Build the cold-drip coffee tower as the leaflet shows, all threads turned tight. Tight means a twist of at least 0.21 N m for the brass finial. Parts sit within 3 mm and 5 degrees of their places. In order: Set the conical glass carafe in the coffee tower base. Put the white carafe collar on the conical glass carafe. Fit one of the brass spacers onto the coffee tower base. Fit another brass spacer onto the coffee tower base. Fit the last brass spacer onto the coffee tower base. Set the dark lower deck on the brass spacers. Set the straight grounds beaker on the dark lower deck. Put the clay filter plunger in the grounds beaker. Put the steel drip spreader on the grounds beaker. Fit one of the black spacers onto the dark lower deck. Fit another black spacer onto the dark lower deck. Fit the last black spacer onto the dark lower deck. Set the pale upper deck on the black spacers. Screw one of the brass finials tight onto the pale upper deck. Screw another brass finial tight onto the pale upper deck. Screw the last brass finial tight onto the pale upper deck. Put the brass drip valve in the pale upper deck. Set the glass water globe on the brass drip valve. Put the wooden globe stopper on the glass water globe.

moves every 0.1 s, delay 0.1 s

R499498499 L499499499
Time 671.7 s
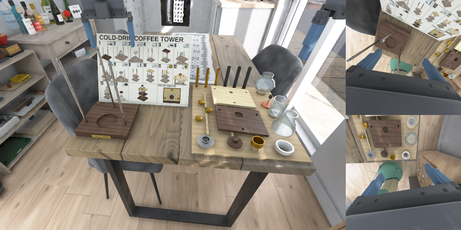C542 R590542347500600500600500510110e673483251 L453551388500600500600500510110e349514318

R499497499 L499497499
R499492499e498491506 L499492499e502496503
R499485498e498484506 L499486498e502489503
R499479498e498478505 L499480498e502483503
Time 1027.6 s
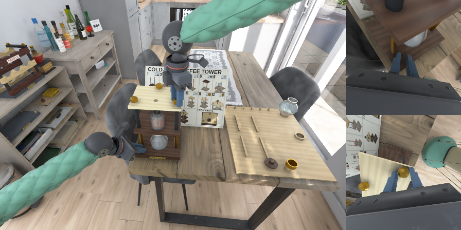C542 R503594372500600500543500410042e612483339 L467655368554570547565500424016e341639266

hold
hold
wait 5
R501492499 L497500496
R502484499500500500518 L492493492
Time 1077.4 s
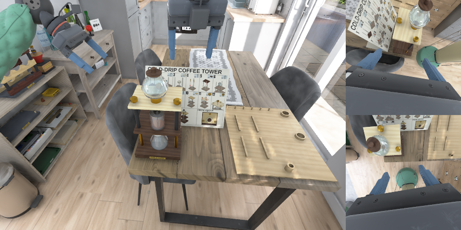C542 R511545354498598518600500510080e637499332 L436567391564576495492500400110e338591307

hold
hold
hold
hold
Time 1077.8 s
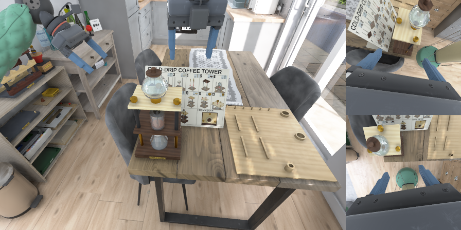C542 R511545354498598518600500510080e637499332 L436567391564576495492500400110e338591307

hold
hold
hold
hold
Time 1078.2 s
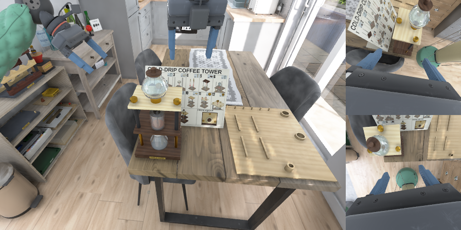C542 R511545354498598518600500510080e637499332 L436567391564576495492500400110e338591307

done
